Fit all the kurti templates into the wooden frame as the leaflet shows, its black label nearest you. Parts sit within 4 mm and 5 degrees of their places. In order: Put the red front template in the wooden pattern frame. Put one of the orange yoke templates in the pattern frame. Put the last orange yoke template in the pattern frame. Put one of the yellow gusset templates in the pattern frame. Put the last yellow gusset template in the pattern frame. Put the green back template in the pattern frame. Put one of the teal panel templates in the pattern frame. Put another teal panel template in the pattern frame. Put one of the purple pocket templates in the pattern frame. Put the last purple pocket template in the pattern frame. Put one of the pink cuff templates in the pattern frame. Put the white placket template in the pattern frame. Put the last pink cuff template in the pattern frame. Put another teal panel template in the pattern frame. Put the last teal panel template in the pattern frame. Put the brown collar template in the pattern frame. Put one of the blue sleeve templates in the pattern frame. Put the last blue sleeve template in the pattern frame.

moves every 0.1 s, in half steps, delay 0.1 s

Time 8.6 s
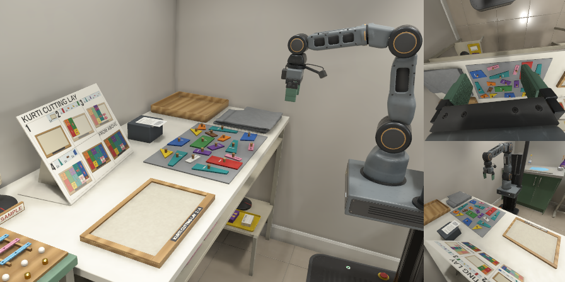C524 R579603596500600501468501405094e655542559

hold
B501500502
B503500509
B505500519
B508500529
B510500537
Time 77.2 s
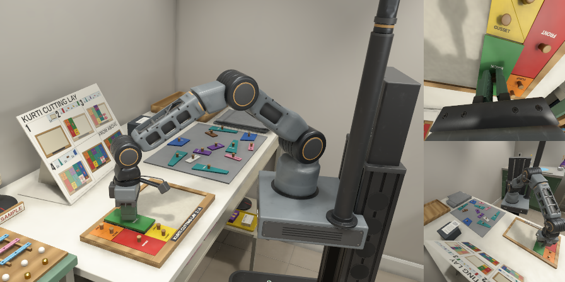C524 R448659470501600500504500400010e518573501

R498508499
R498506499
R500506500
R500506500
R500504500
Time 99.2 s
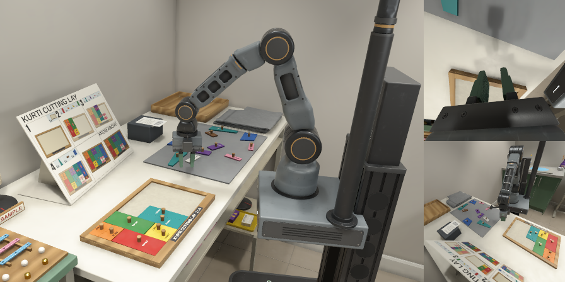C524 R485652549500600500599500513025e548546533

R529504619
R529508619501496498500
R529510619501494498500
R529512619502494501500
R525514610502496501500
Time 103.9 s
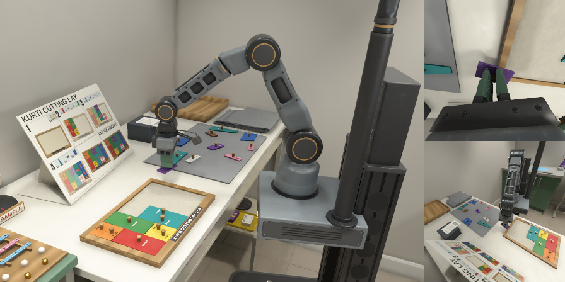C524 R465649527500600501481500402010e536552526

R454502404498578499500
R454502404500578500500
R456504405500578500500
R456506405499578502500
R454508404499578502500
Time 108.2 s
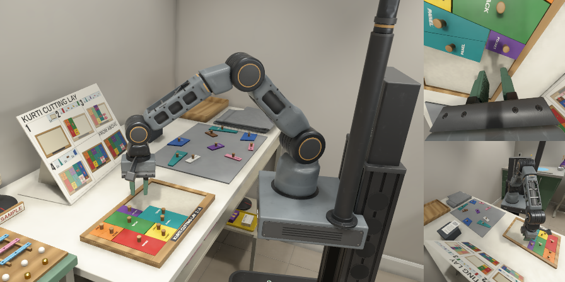C524 R455653503499600500401499484025e527559517

R557494607500494500500
R557496607501494498500
R557496607501494498500
R555498609500494500500
R555500609500494500500
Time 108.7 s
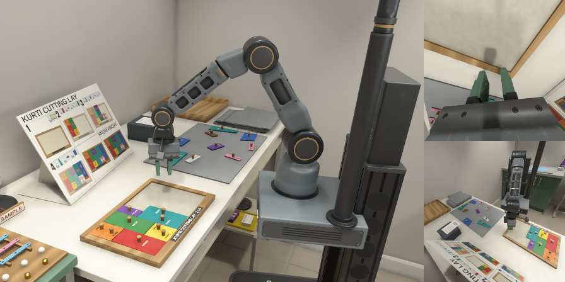C524 R468651530500600499402499478025e538551529

R557500609502494499500
R557500607502494499500
R555502607500494500500
R555504609500494500500
R557504609502494499500
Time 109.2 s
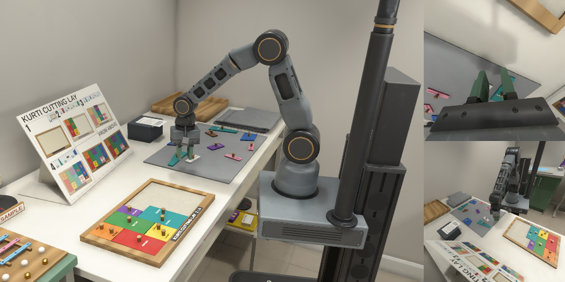C524 R484652559499600499404499473025e546548538

R557504609502494499500
R554506611501494498500
R554506611501494498500
R555508609500494500500
R557510609502494501500
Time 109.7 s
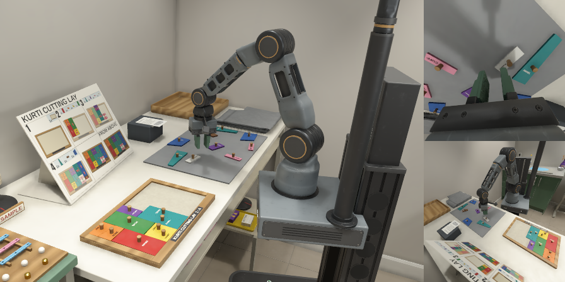C524 R499653589500600499405500468025e550549549

R551514601502494499500
R541514584
R528514559501496498500
R516514536
R507510519
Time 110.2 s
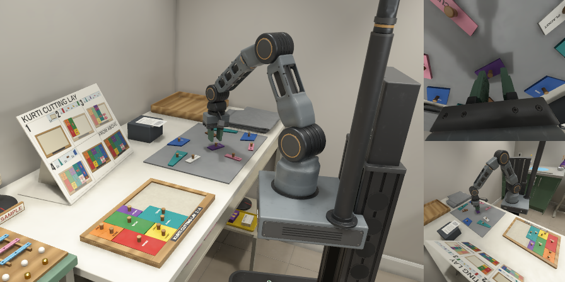C524 R510657610500600499407500464025e550553559

R502504507
hold
hold
R501510502502500501500
R501520502
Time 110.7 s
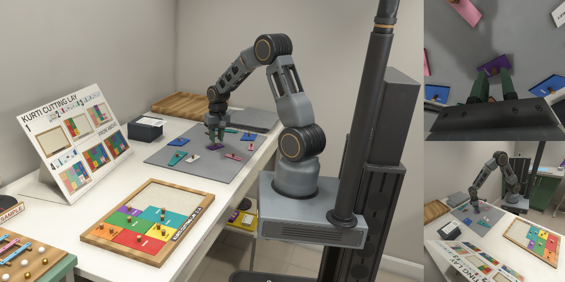C524 R510658612500600500407500463025e550554560

R501524502
R500522500
R500514500
hold
hold
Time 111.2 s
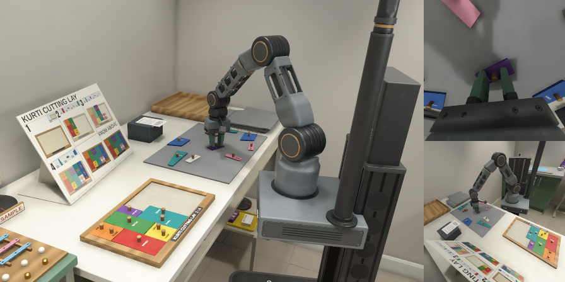C524 R511663612500600500407500463025e548555562

hold
R500500500500500500475
hold
hold
hold
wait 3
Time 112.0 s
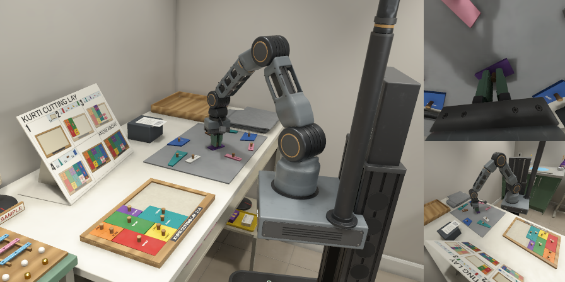C524 R511663612500600500407500463010e548555562

hold
R500486500
R500464500
R496458493499502502500
R489468480500506500500
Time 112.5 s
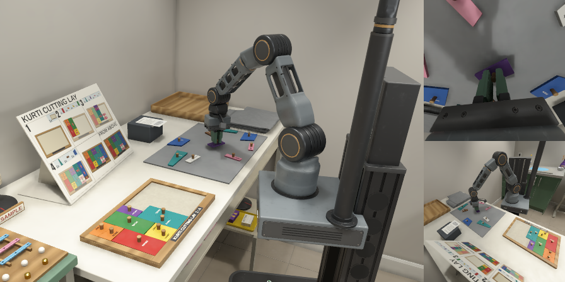C524 R510657611500600500407500464010e550553559

R477480458500512500500
R465484435500518500500
R455484415500522500500
R447486400500526500500
R443488391500530500500
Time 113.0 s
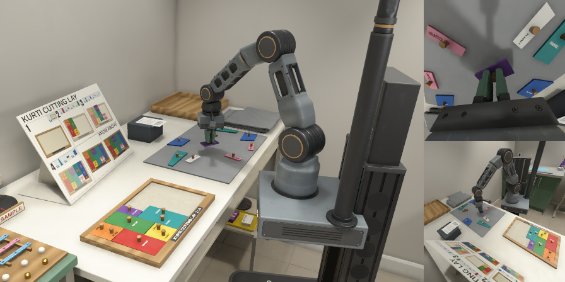C524 R499652589500600501401500484010e550549548

R442490388498530499500
R442492388498530499500
R441494390498530499500
R440494388499530502500
R440496388499530502500
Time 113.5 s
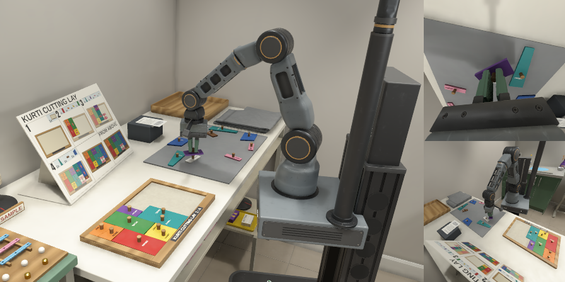C524 R483650559500600501401500512010e547547537

R439496390500530500500
R439498390498530499500
R440500388498530501500
R440500388499530502500
R438502387500530500500
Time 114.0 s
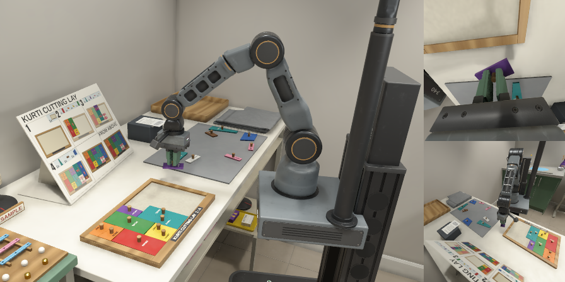C524 R469649531500600501407500537010e538550528

R438504389498530499500
R439506390498530499500
R440508388499530502500
R443510397499528502500
R454512417500522500500
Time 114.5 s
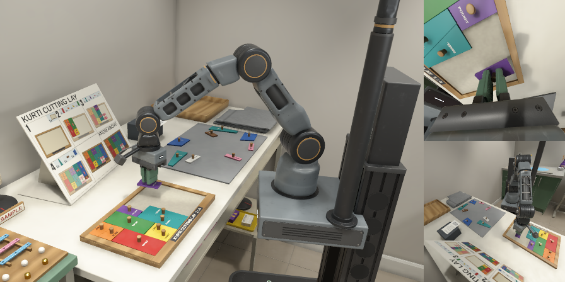C524 R454651502500600501421500561010e526559516

R467512442500516500500
R479514464499510502500
R489520482498506501500
R495532494
R498534499500500500500
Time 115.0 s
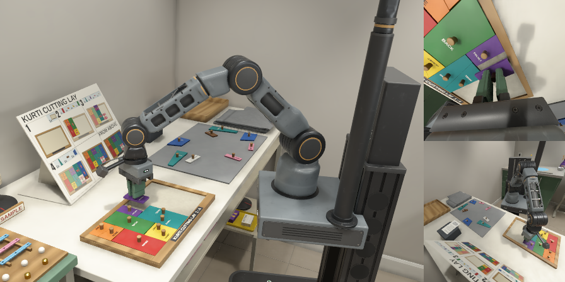C524 R449657492500600500426500568010e521566511

hold
hold
R502500501
hold
R500500500
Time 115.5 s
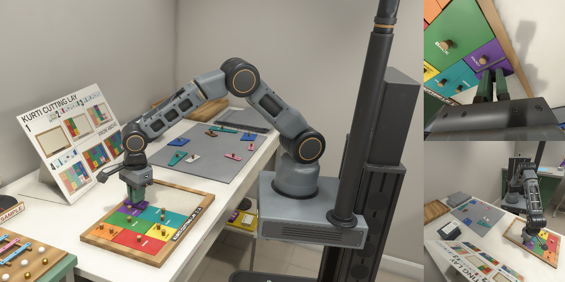C524 R449659492500600500426500568010e520566511

R500500500
R502504501
R502508499
R502508499
R500508500
R500506500
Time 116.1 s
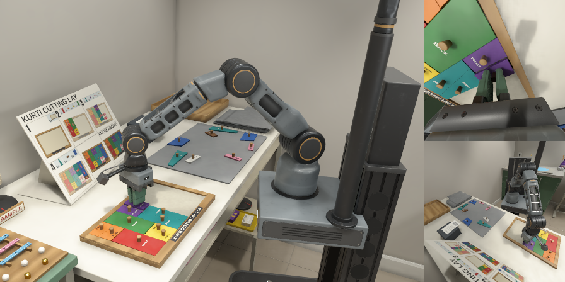C524 R449660492500600500426500568010e519567511

R500506500
R501506498
hold
R498504499
hold
R500500500
hold
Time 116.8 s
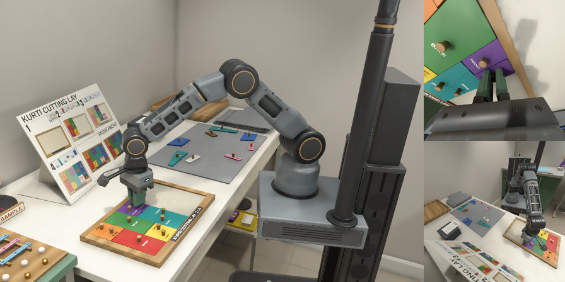C524 R449661492500600500426500568010e519567511

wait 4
R498500499500500500515
hold
R500500500
hold
hold
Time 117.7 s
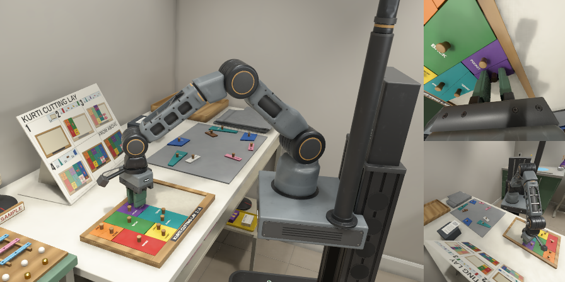C524 R449662492500600500426500568025e519567511

hold
R500498500
R500482500
R501464502
R509464511
R520476525
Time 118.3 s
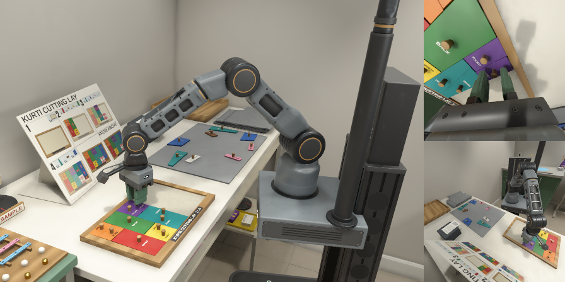C524 R449657493500600500426500568025e522564512

R539484545
R554486564500502500500
R569488582500504500500
R578490593500504500500
R583492598
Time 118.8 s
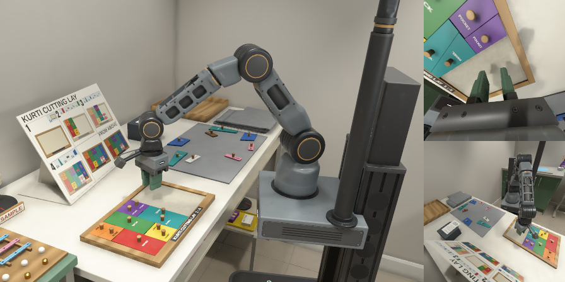C524 R463652509500600500428500569025e534553521

R583494598501504498500
R583498598
R583500598501502498500
R583500598500504500500
R583500598
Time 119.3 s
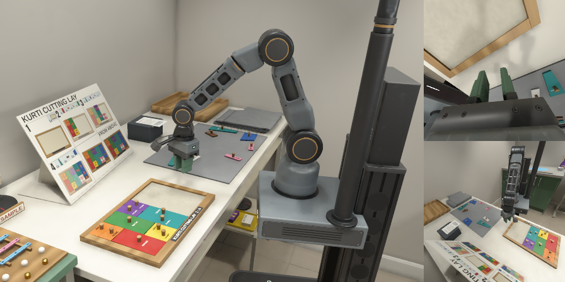C524 R485651536500600500429500571025e551545530

R583502598502502499500
R582504600502502499500
R582506600501504498500
R582508600
R581510600502502501500
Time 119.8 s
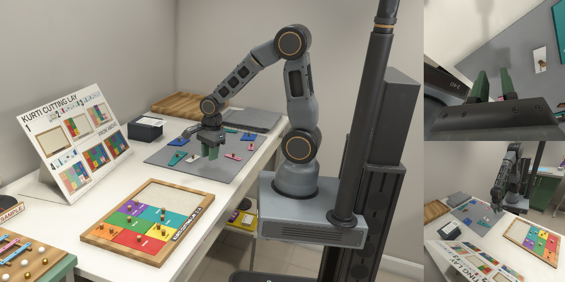C524 R508652563500600499432501573025e561543535

R579512597502504501500
R569514584
R555516567501502498500
R536514546
R521512527
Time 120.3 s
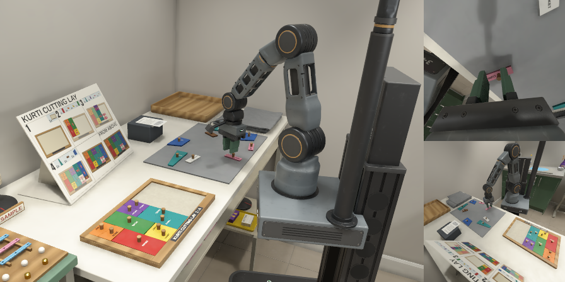C524 R526656585500600499434500575025e563544541

R509508513
hold
hold
hold
R498510501
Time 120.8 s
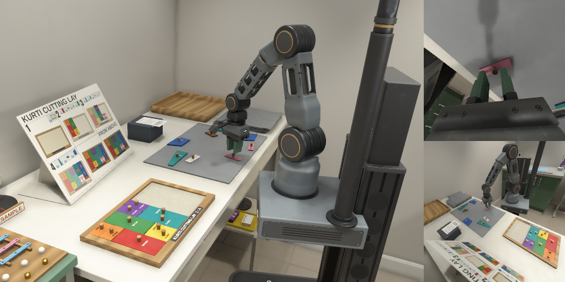C524 R528657587500600500433500575025e562544543

R497520503
R499524504502500499500
R499522502
R501514498500500500500
hold
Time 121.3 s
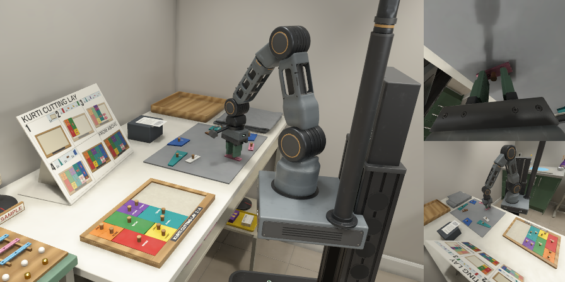C524 R527663588501600500433500575025e559546546

R500500500
hold
R500500500500500500475
R500500500
hold
hold
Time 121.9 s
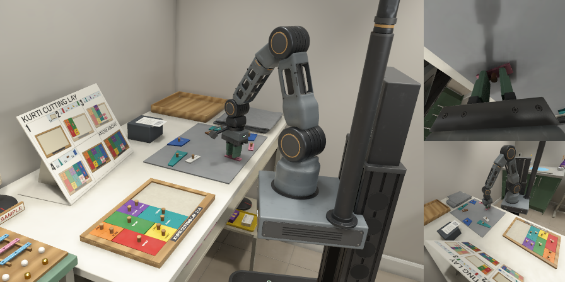C524 R527663587500600500433500575011e559546547

hold
hold
R500496500
R500476500
R499458498
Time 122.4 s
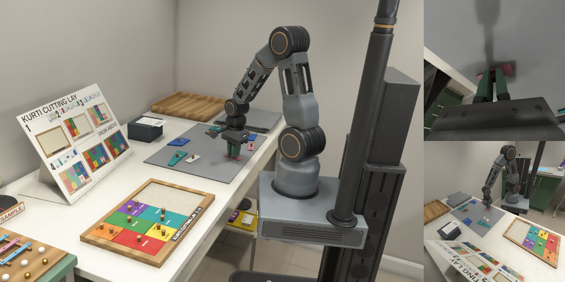C524 R527659588500600501433500575010e560545545

R494460486500492500500
R488474471500482500500
R478482447500470500500
R471482424500460500500
R463484403498450499500
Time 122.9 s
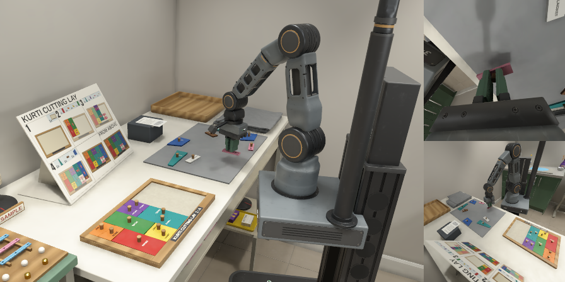C524 R523653576501600501419500559010e566542535

R455488392498444501500
R453490387498440501500
R456492384498440499500
R456494384498440499500
R453494385498440501500
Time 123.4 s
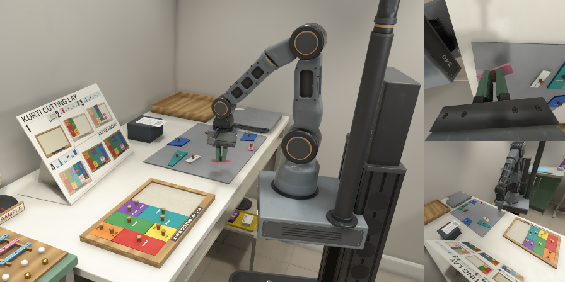C524 R511650546501600501400500508010e570541528

R453496385498440501500
R453498385498442501500
R454502384498442499500
R452504383498440499500
R451506385498440499500
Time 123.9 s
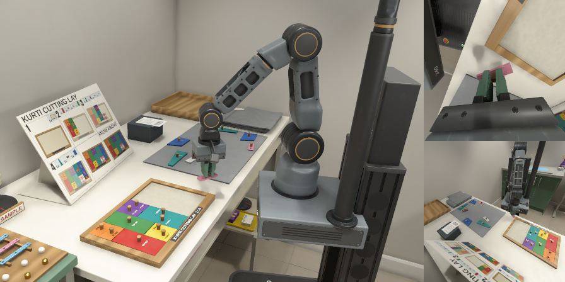C524 R499650514500600501411501454010e561543524

R453508387498442501500
R460512404498450501500
R470514426498460499500
R479514452498474499500
R487516473499484502500
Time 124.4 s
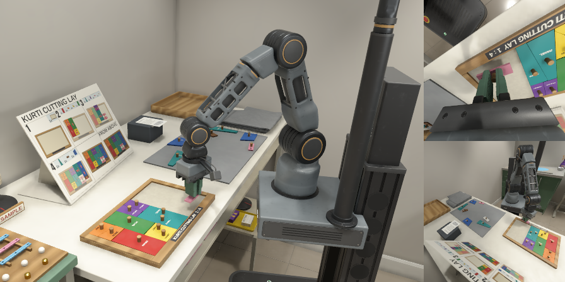C524 R490653492500600501437501422010e549547515

R495528488
R499536498
R500526500
hold
hold
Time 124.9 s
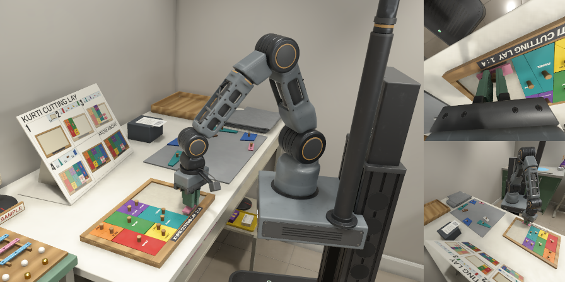C524 R489659490499600501439500421010e545549513

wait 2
R499500498
R497502495500498500500
R499506498
R501508498
R501508498
